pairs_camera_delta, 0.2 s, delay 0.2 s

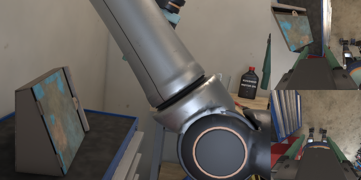R 328 -7 626, -10 96 25, 98 14 -15, 80. L 8 -68 696, -43 85 30, 89 46 -4, 54. Camera 404, 10 -96 -24

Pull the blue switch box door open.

R: position x=+0 y=+0 z=+0 rotation rx=-0.1 ry=+0.0 rz=+0.0 | L: position x=-51 y=+28 z=+80 rotation rx=+4.2 ry=-3.0 rz=+13.3
